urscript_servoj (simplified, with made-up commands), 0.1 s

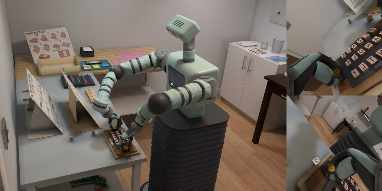R joints 76 29 -80 73 147 -121 -88, 421 -93 46, 1 -1 -100, -99 -14 -1, 22, tips 12 22 104, 20 57 106, 5 55 105. L joints 95 41 -116 122 59 -87 156, 420 104 45, 0 0 -100, -99 -12 0, 20, tips 13 -23 104, 20 -55 106, 6 -56 105. Torso joints 249. Base. Camera 849 1286 970, -36 -82 -44, -93 37 5
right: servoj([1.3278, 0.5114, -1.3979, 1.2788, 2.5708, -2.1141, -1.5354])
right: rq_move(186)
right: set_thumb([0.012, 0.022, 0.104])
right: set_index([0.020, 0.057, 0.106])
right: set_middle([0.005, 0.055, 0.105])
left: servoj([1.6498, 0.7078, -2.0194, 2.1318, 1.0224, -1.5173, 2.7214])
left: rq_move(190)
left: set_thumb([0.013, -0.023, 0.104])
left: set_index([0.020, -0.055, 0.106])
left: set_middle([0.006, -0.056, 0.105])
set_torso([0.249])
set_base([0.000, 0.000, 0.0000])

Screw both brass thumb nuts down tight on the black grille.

right: servoj([1.2670, 0.6136, -1.3314, 1.3448, 2.5250, -1.8761, -1.3602])
right: rq_move(240)
right: set_thumb([0.014, 0.035, 0.100])
right: set_index([0.019, 0.049, 0.103])
right: set_middle([0.005, 0.051, 0.103])
left: servoj([1.6752, 0.8194, -2.0938, 2.1615, 0.6860, -1.1551, 2.3234])
left: rq_move(245)
left: set_thumb([0.014, -0.038, 0.099])
left: set_index([0.019, -0.046, 0.103])
left: set_middle([0.005, -0.048, 0.103])
set_torso([0.247])
